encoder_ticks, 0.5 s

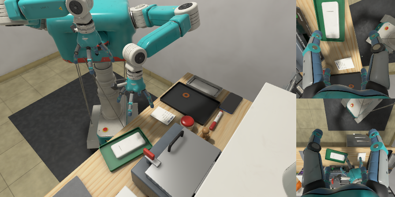R joints 119 20 -73 71 114 -97 -11, 414 60 300, 0 0 -100, 0 100 0, 126, tips 0 -73 123, 72 0 123, 0 72 123, -72 0 123. L joints 102 61 -93 101 -83 69 -47, 520 214 150, 19 -4 -98, -29 -96 -1, 126, tips 0 73 123, 73 0 123, 0 -73 123, -73 0 123. Torso joints 348. Camera 1049 228 715, -70 5 -71, 7 100 0
3402,2275,1221,2857,3341,939,1919,126,0,-73,123,72,0,123,0,72,123,-72,0,123,3207,2738,993,3193,1105,2837,1511,126,0,73,123,73,0,123,0,-73,123,-73,0,123,348

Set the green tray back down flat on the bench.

3402,2274,1221,2857,3341,939,1919,126,0,-73,123,72,0,123,0,72,123,-72,0,123,3215,2753,992,3203,1115,2844,1505,126,0,73,123,73,0,123,0,-73,123,-73,0,123,348
